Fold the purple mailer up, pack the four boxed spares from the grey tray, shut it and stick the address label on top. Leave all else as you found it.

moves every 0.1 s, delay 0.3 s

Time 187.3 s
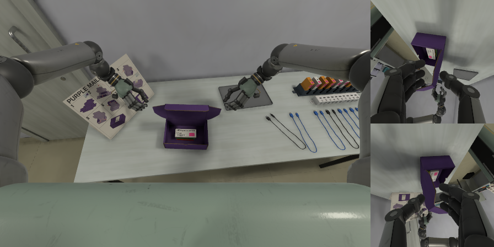C561 R552644364433568472518478404030t500476645i523523647m500523647r477523647e603553312 L448645364567569472518522596030t500524645i523477647m500477647r477477646e395559312 E500560

R499500499t500501500i500499500m500499500r500499500 Lm500501500
R494507497502500499500 L507505501502502499500t500499500i500501500r500501500
R487515495506500499500 L517511503506505499500
R484518493507500500500t500503500i500497500m500497500r500497500 L523516501507506500500t500497500i500504500m500503500r500504500
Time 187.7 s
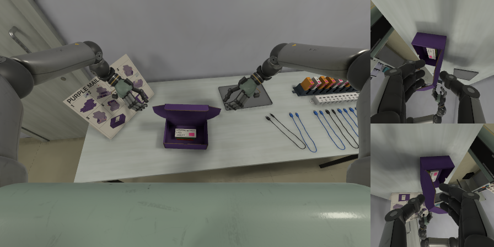C560 R552644365433568472518479404029t500476645i523523647m500523647r477523647e602553313 L447644364567569472518522596030t500524645i523477647m500477647r477477646e395559313 E500560

R484517492505501500500t500504499i500498499m500497499r500498499 L524517497505504500500t500496499i500502500r500502500
R483518492t500501500i500499500m500499500r500499500 L522519494502502500500t500500501i500500501m500501500r500500501
R482518493t500503500i500497500m500497500r500497500 L520519492t500498500i500502500m500503500r500502500
R486513494t500504500i500496500m500496500r500496500 L513515493t500496500i500505500m500505500r500505500
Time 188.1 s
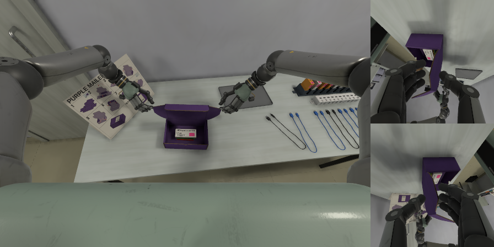C560 R545652363433571478518486403025t500478645i523520647m500520647r477521647e606557310 L456651365565570472525514596026t500522645i523479647m500480647r477479646e399563314 E500560

Ri500495500m500495500 Lt500495500i500506500
Rt500504500i500495500m500495500r500495500 Lt500495500i500506500m500505500r500505500
Rt500504500i500496500m500495500r500496500 Lt500495500i500505500m500505500r500505500
Rt500504500i500496500r500496500 Lt500495500i500504500r500505500
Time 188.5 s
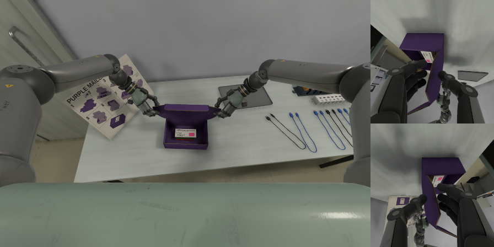C560 R540658361433571478518486403018t500481645i523517646m500517646r477517646e604561311 L462657363565571472526514596019t500520645i523483647m500483647r477483647e401567314 E500560

Rt500504498i500498499m500498499r500498499 L500499498t500495498i500503499m500503499r500503499
Rt500511496i500494498m500494498r500495498 Lt500499500i500501500m500501500r500501500
Rt500501500i500499500m500499500r500499500 Lt500499500i500501500m500501500r500501500
Rt500502500i500499500m500499500 Lt500494498i500504499m500504499r500504499
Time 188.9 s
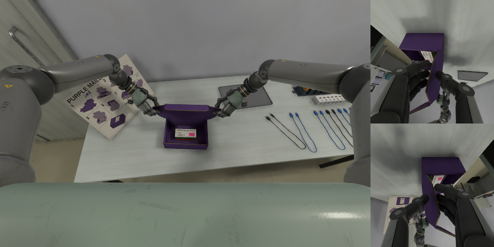C560 R540657361433571478517487402008t500486644i523512646m500512646r477513646e604561311 L462657363565571472526514596008t500514644i523488647m500488646r477488646e401567315 E500560

Rt500506497i500496499m500497499r500497499 Lt500501501i500501500m500501500r500500501
Rt500519490i500489496m500489496r500489496 Lt500498501i500503500m500503500r500503500
Rt500526484i500484493m500484493r500484493 Lt500502501i500504500m500504500r500504500
Rt500523486 Lm500504500r500505500
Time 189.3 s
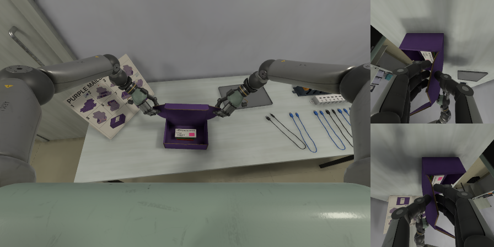C560 R540657361433571478517487402003t500490643i523510646m500510646r477512646e604561311 L462657363565571472526514596004t500512644i523490646m500490646r477490646e401567314 E500560

Ri500485493m500485493 Li500505500m500505500r500505500
Lt500492497i500503499m500503499r500503499
Lt500480491i500509496m500508496r500508496
Lt500470482i500514492m500513492r500513492
